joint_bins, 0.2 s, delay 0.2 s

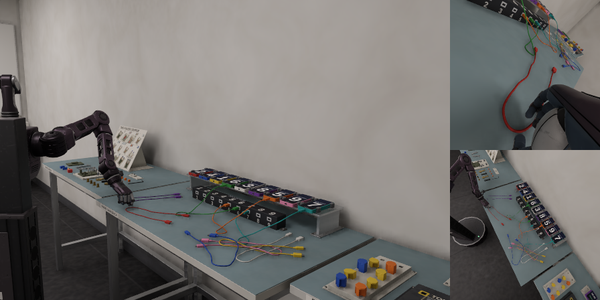R joints 108 16 136 139 2 -26 -90, 158 -436 16, 0 0 -100, -53 -85 0, 15, tips 14 20 91, 14 59 91, 5 36 62, -8 34 55, -18 33 49. Torso joints 651. Base. Camera -1536 -825 569, 99 -4 -17, -4 -100 1

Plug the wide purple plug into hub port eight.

144 123 116 136 119 134 125 46 128 128 128 128 128 128 128 128 128 128 128 128 128 128 128 128 128 128 128
